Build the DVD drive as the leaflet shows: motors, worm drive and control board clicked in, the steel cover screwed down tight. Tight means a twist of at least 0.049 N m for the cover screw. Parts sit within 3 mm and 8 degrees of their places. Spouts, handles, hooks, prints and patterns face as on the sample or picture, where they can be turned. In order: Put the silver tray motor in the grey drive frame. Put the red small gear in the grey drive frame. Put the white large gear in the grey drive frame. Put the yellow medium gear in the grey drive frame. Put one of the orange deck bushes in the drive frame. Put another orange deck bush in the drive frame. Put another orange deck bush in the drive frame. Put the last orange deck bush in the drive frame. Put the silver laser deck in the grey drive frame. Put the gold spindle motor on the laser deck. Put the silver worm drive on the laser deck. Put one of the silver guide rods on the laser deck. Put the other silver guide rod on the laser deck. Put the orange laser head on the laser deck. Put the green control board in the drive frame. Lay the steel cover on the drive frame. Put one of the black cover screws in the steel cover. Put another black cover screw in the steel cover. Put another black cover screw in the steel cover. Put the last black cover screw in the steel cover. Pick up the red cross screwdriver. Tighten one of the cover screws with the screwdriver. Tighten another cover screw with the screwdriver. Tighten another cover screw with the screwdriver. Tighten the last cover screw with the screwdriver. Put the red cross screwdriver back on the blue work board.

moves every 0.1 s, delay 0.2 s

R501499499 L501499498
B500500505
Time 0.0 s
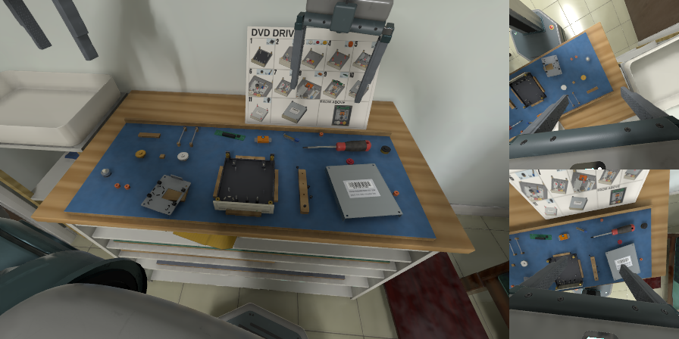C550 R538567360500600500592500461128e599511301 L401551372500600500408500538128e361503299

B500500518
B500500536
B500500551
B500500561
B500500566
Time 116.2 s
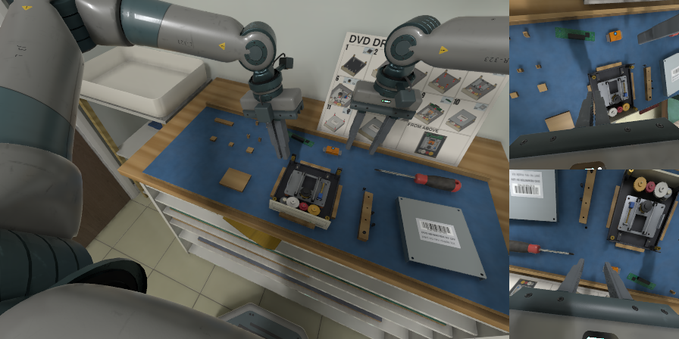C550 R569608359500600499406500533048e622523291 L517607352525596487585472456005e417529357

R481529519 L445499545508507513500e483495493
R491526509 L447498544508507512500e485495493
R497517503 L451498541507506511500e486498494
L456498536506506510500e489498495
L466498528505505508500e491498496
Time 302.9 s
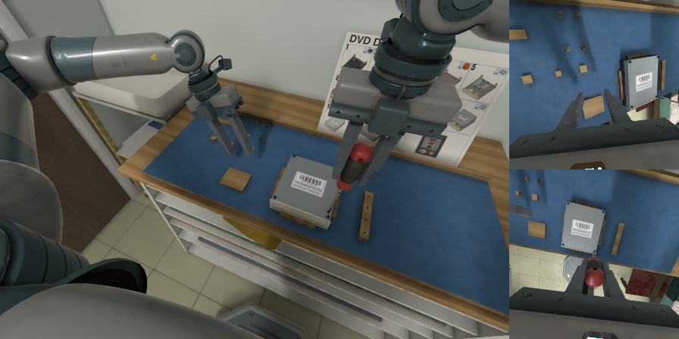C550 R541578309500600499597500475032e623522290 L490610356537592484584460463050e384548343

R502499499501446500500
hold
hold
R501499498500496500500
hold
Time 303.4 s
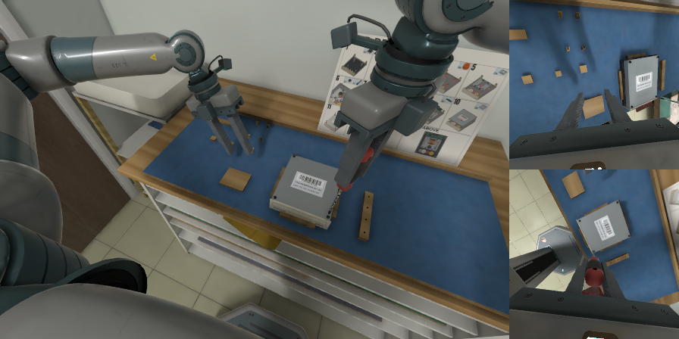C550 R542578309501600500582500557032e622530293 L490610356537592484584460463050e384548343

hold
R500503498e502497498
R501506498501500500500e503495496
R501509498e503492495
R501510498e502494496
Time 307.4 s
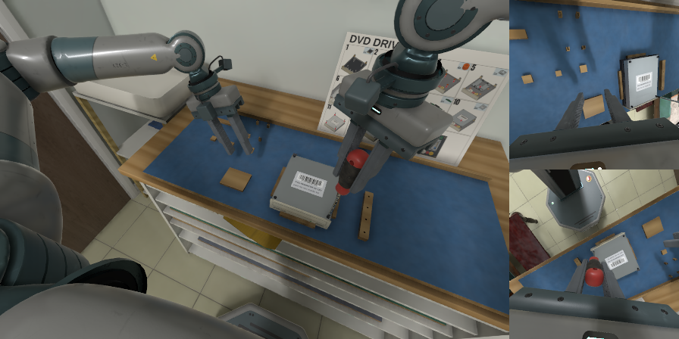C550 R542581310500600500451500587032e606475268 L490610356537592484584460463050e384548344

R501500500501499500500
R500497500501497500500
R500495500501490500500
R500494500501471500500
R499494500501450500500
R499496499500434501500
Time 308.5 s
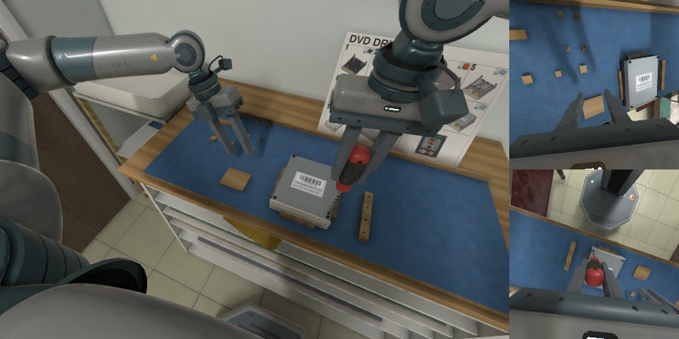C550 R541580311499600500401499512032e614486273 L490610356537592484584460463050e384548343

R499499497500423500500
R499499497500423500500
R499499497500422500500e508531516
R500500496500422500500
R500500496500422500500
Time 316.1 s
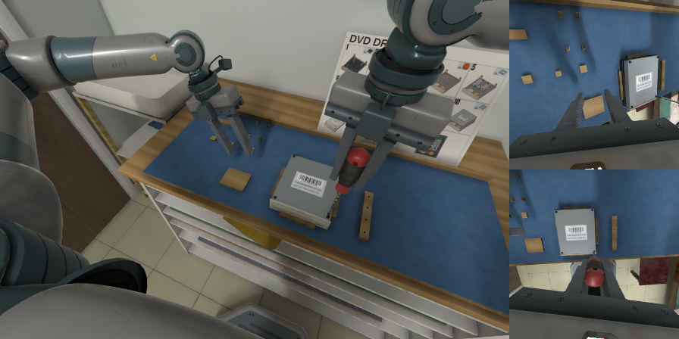C550 R541580309501600499587499451031e622519289 L490610356537592484584460463050e384548343

R503500499500422500500e499525508
R502502500500422500500
R502504500501426500500
R501505500501445500500e500517504
R501505499e501505500
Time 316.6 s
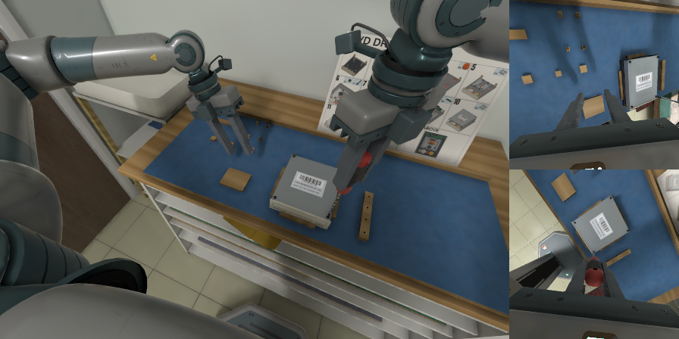C550 R542580309501600500586499552031e623529292 L490610356537592484584460463050e384548343

Re502498498
hold
R501504499
hold
hold
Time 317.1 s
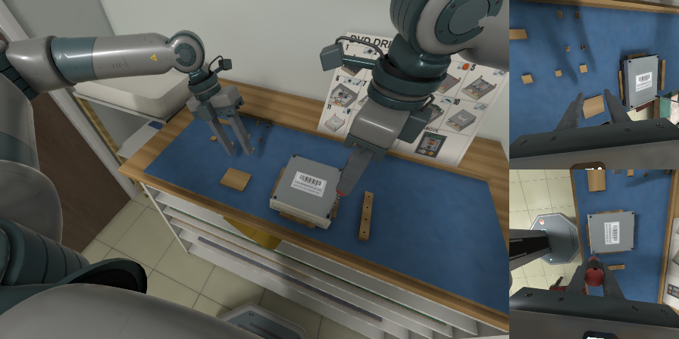C550 R542581309501600501560499580031e623532293 L490610356537592484584460463050e384548344

hold
R500503498501524500500
R499503498500548500500
R499503498500568500500e501481494
R498502498500576500500
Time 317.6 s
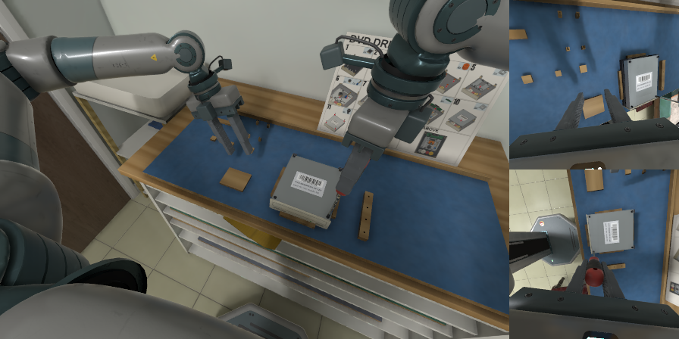C550 R542581309501600501568499573031e623532293 L490610356537592484584460463050e384548344

R498502498501579500500
R498502498501580500500e500476492
R501499499500488500500
hold
hold
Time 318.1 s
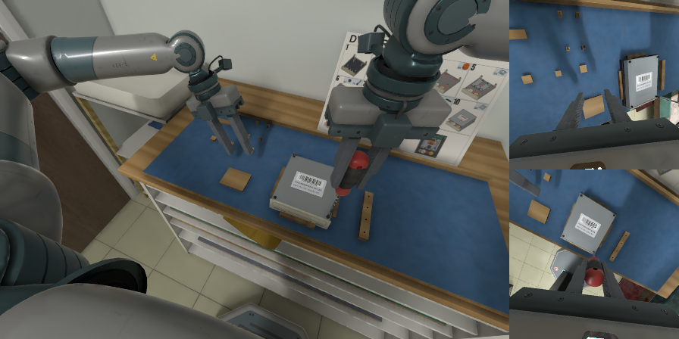C550 R541581309502600500599498484031e622523291 L490610356537592484584460463050e384548343

hold
hold
hold
hold
R501500498501508500500
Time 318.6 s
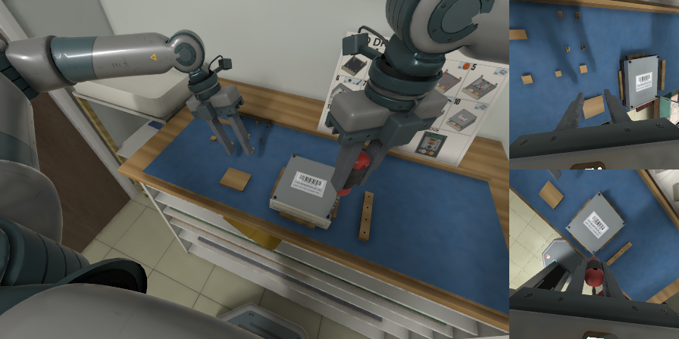C550 R542581309501600500597499523031e623527291 L490610356537592484584460463050e384548343

R501501497502517500500
R501501497502525500500
R500501497501526500500e502491496
R501501498500520500500
R501501499
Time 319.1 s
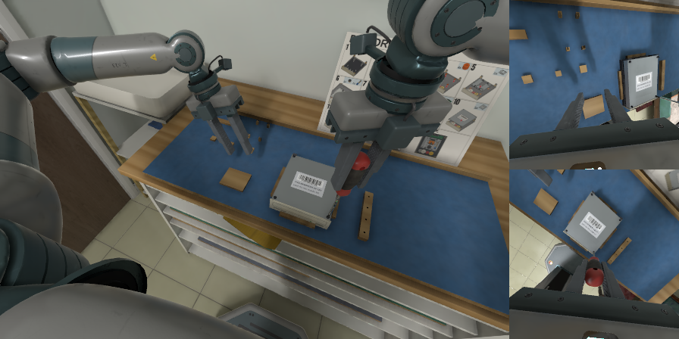C550 R542581308501600501600499507031e623526291 L490610356537592484584460463050e384548343

hold
hold
hold
hold
R501501498500497500500
R501500498500493500500
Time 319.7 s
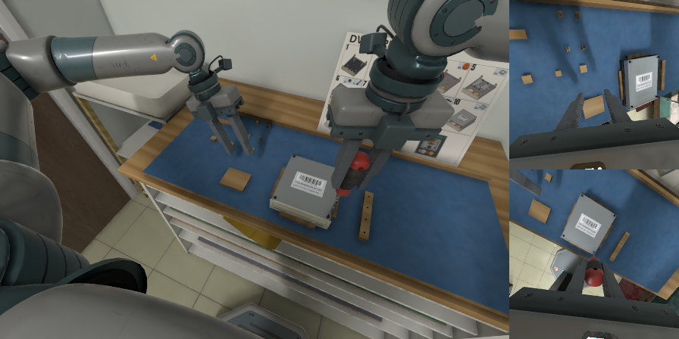C550 R542581308501600501600499494031e623523290 L490610356537592484584460463050e384548343

R501497498
R501492499500495500500
R501488499
R501485500
R504488507500496500500
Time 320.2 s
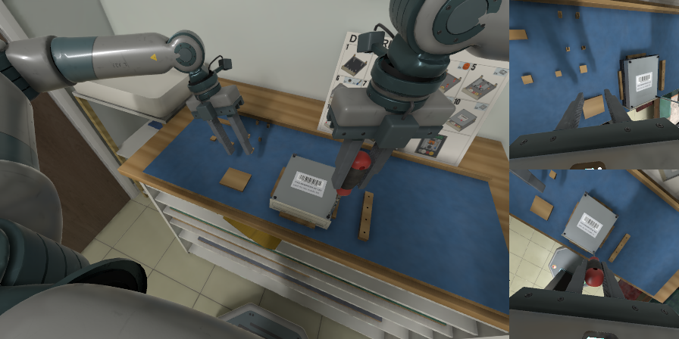C550 R542580308501600501600499500031e623524290 L490610356537592484584460463050e384548343

R509491518500492500500
R517494535500485500500e503508500
R523495549501479500500e503500497
R528494559501475500500e502500498
R530494562501473499500e500503501
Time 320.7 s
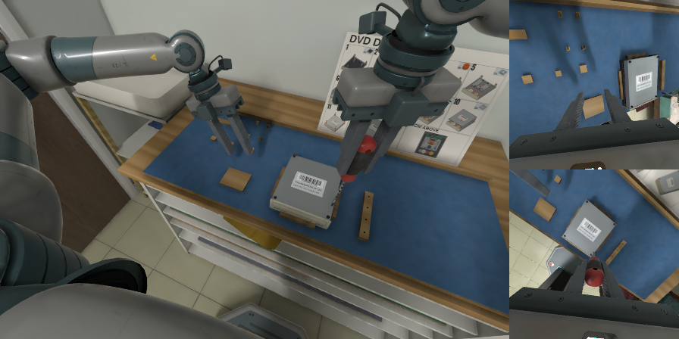C550 R545577315501600500599499511031e624523290 L490610356537592484584460463050e384548343

R529494560501474499500e497507505
R526497554501477499500
R519502540501483500500
R512507524501489500500
R506507511
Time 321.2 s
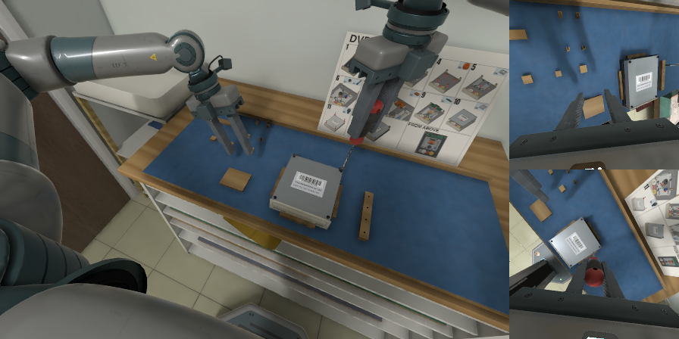C550 R555575338501600500590499543031e623525290 L490610356537592484584460463050e384548343

hold
hold
R501500499
hold
hold
R501503499
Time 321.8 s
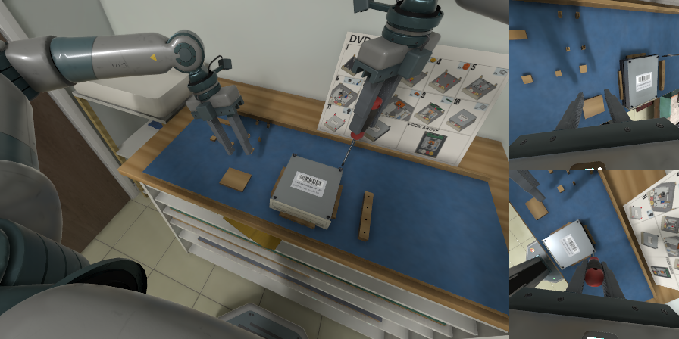C550 R557577343501600501587499549031e623527292 L490610356537592484584460463050e384548343

R500506499501500501500
R500509499
R500509498501504501500
R500507498500524501500
R500503498500547500500
R499503498500565500500
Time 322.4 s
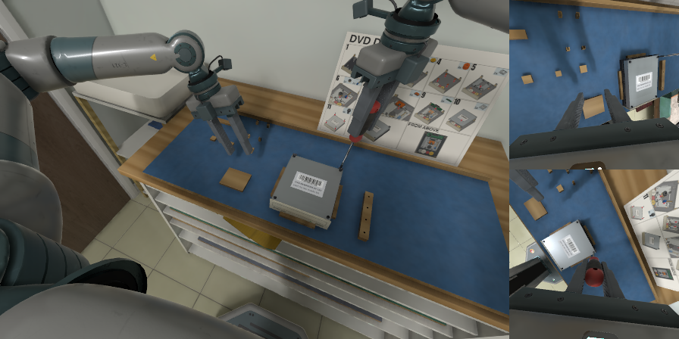C550 R557580343500600502587499549031e624529291 L490610356537592484584460463050e384548343

R499503499500574500500e496489500
R498503500500578500500
R499503500500579500500e495485499
R499503501500579500500
R499502501501579500500
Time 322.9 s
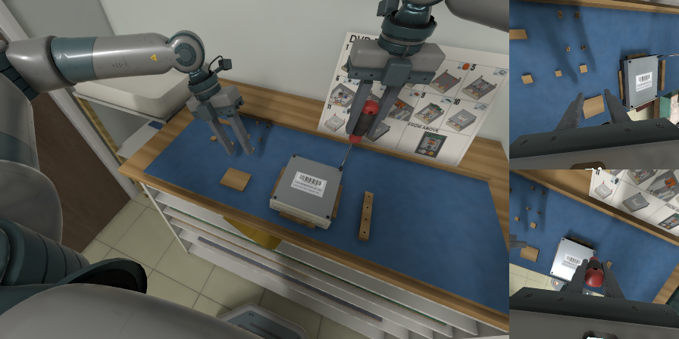C550 R557580343501600501596499473031e623526291 L490610356537592484584460463050e384548343

R499501502501580499500
R500501502501580499500e495484498
R501501502501580499500
R501501502501579499500
R502501501501579499500
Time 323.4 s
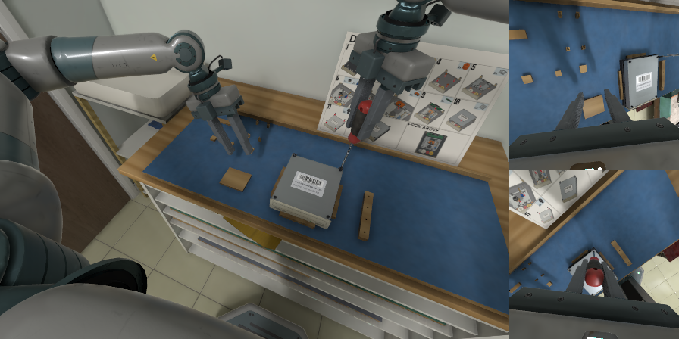C550 R556580344502600499523498403031e621520291 L490610356537592484584460463050e384548343

R502501501501579499500e496483495
R503501501501580499500
R503501500501580499500
R503501500501580499500
R504501499500580499500e495480493
